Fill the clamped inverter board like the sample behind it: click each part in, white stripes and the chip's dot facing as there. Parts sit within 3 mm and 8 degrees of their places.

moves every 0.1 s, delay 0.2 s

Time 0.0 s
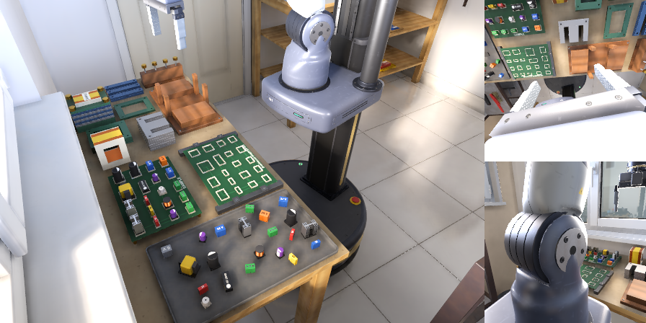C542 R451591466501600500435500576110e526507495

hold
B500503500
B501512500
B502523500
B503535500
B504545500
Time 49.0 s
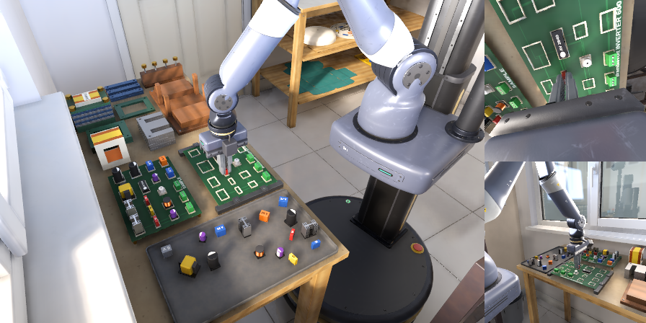C542 R485661420500600500587500549006e529530427

hold
R501509500
R501501500
R501500500
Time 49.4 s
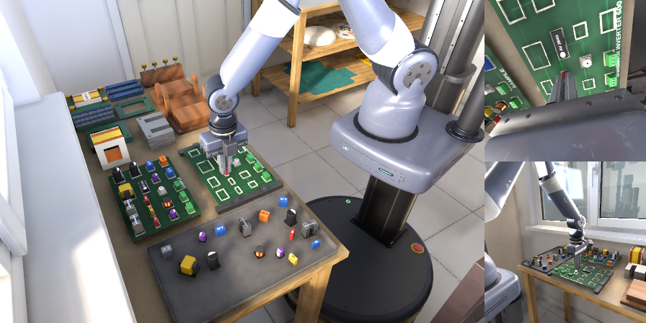C542 R485661420499600500587500549006e529530427

R501499500499500500510
R501499500499500500509
hold
hold
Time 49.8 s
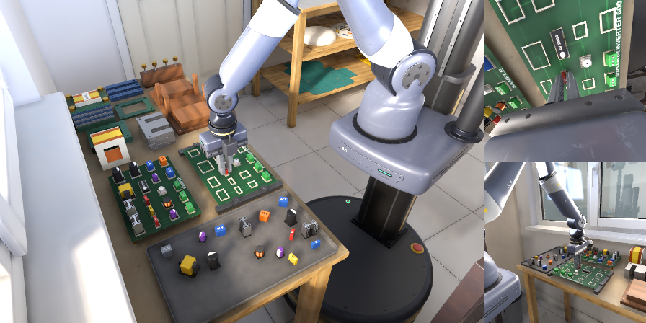C542 R485661420500600500587500549014e529530428

R501499499
R504494494
R509489486500499500500
R518488470500497500500
R527490454500496500503
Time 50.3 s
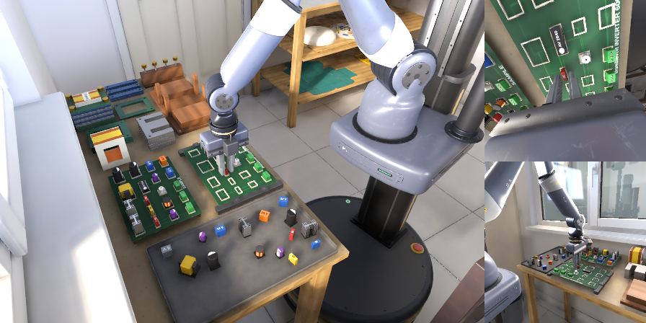C542 R486660418500600500587500549015e530529427

R532492445500496500500
R534494443500496500500
R534497443500495500500
R534499442499495500500
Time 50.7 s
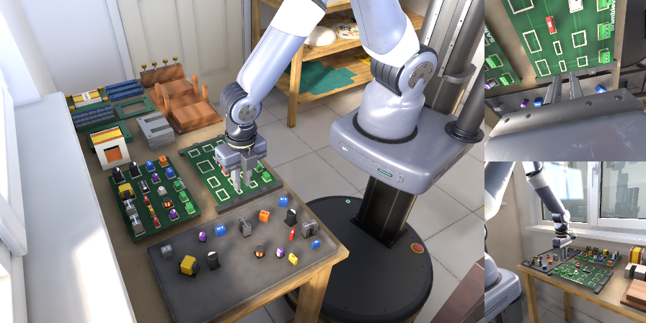C542 R500655395500600500584500554018e541524414

R534501442499495500500
R533502443499496499500
R530504447499496499500
R526506454499496500500
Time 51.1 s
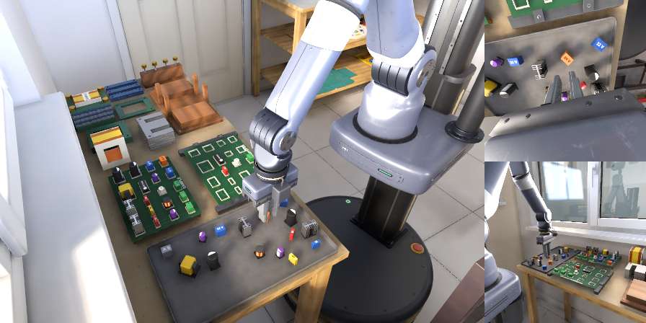C542 R513655373499600500580500560018e547525404

R519507468
R511507481500499500500
R505505492
hold
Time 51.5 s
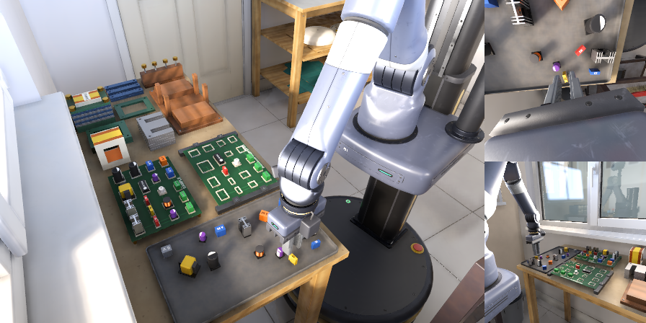C542 R523658356499600500578500563018e553528393

hold
hold
hold
hold
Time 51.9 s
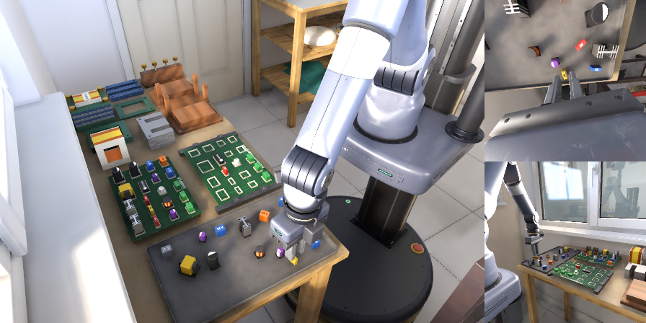C542 R523659355500600500578500563018e553529391

R499499502
hold
hold
hold
R500506500499498500500
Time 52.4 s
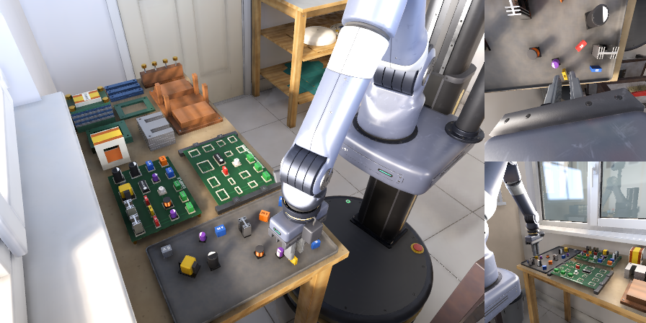C542 R523659355500600500578500563018e553529391

R500512499
R501513499500499500500
R501510499500499500482
R500506501
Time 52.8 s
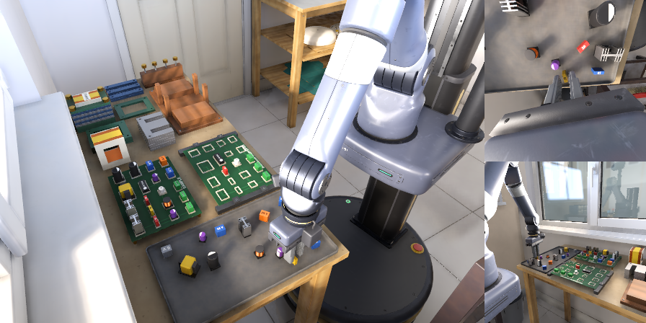C542 R523663354500600500576500565018e551532389

hold
hold
hold
hold
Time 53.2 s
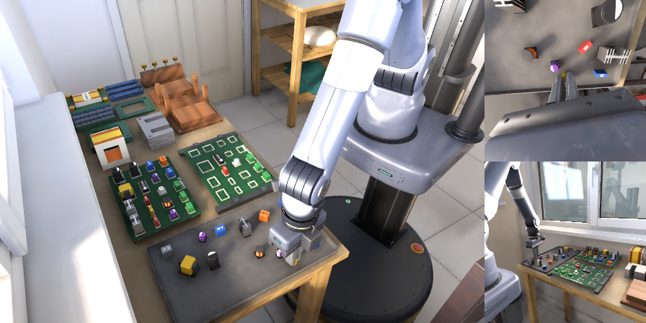C542 R523665354500600500576500565006e551533388

R501498501
R501491501
R500483502
R497478506
R493477513500501500500
R485479527500503500500
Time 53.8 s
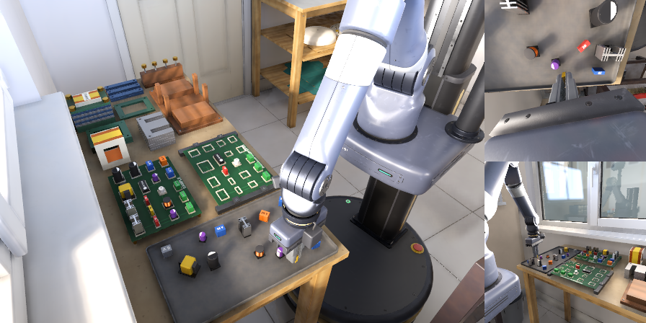C542 R523660355500600500576500565006e553529392

R476482542500505500500
R471488552500505499500
R470493555501505500500
R469497555501505501500
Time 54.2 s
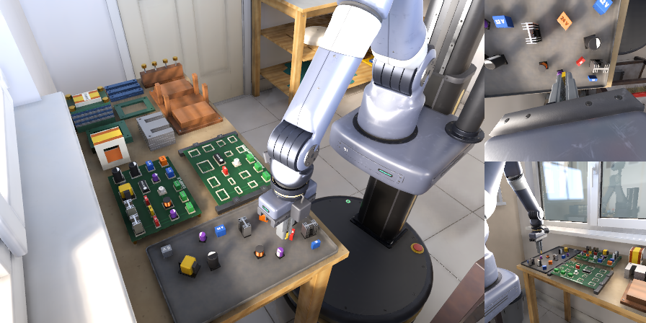C542 R515652368500600499579501561006e550523403

R469499556501505501500
R470503555501506500500
R470507554500506500500
R472512548500505500500
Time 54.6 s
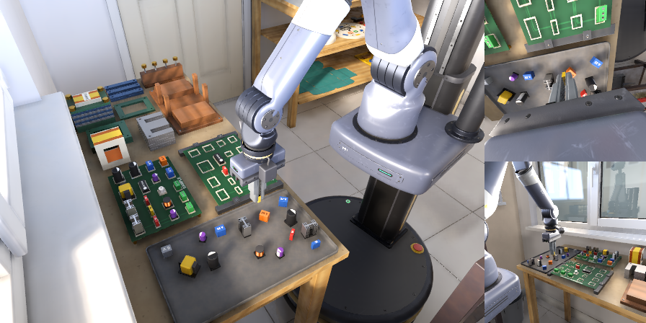C542 R503650389500600500583500556006e545522413

R477515540501503500500
R485515526501502501500
R493513513
R498507504
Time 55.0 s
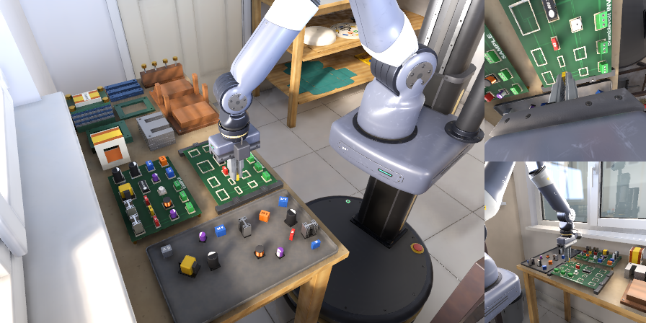C542 R492655409501600499587500550006e536525423

hold
hold
R501500500
hold
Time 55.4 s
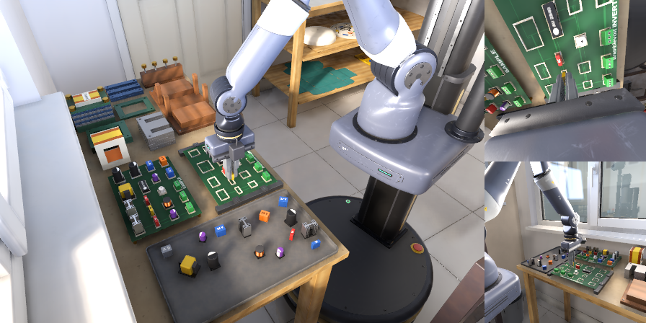C542 R489659413500600500587500549006e533527424

hold
R501500500
R501500499
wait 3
R500503500501501500500
